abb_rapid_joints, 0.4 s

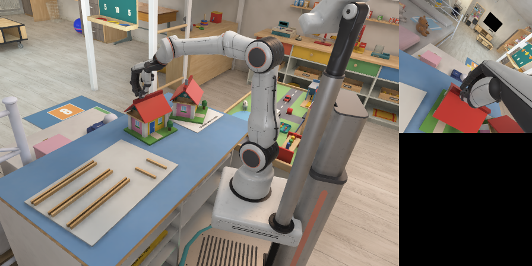R joints 27 3 103 -7 38 -12, 621 -251 222, 6 -1 -100, 90 -44 6, 5, tips 22 60 175, 31 87 178, 6 85 176, -14 57 94, -30 56 84. Torso joints 393. Base. Camera 146 918 819, 13 -83 -53, -97 -21 9
MoveAbsJ [26.7,3.3,103.4,-7.4,37.8,-11.6], vmax, fine, tool0;
g_MoveTo 5.0;
Set_thumb [21.7,59.6,175.5];
Set_index [31.4,86.7,177.9];
Set_middle [5.6,85.0,176.3];
Set_ring [-13.9,57.2,94.0];
Set_little [-29.9,55.6,84.5];
Set_torso [393.5];
Set_base [0.0,0.0,0.0];

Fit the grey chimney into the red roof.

MoveAbsJ [26.6,3.3,103.6,-7.4,37.7,-11.5], vmax, fine, tool0;
g_MoveTo 8.7;
Set_thumb [21.7,58.3,175.6];
Set_index [31.3,89.1,178.1];
Set_middle [5.3,87.1,176.4];
Set_ring [-13.9,57.3,94.5];
Set_little [-29.6,55.6,84.5];
Set_base [0.0,0.2,0.0];
